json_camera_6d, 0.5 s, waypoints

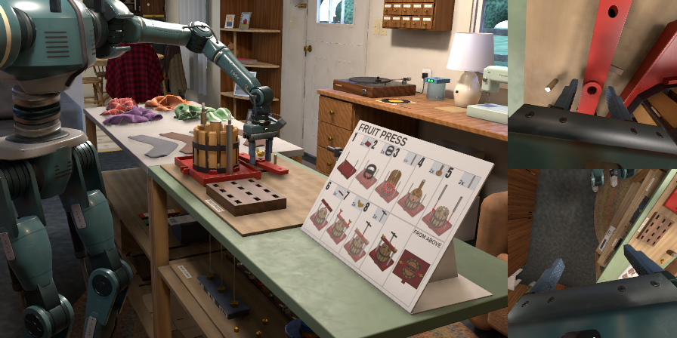R -345 -321 1098, -1 96 28, 44 -24 86, 110. L 22 -33 1846, -1 96 28, -82 15 -55, 52. Base. Camera 519, 1 -96 -28
{"right": {"position": [-0.345, -0.321, 1.098], "rotation": [-0.898, -0.132, 0.419, 0.439, -0.244, 0.865], "gripper": 0.110}, "left": {"position": [0.022, -0.033, 1.846], "rotation": [0.570, 0.241, -0.785, -0.821, 0.151, -0.550], "gripper": 0.052}, "base": [0.000, 0.000, 0.000]}

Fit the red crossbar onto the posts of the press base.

{"right": {"position": [-0.346, -0.321, 1.098], "rotation": [-0.898, -0.131, 0.419, 0.439, -0.244, 0.865], "gripper": 0.110}, "left": {"position": [0.022, -0.025, 1.847], "rotation": [0.570, 0.240, -0.786, -0.822, 0.151, -0.549], "gripper": 0.052}, "base": [0.000, 0.000, 0.000]}
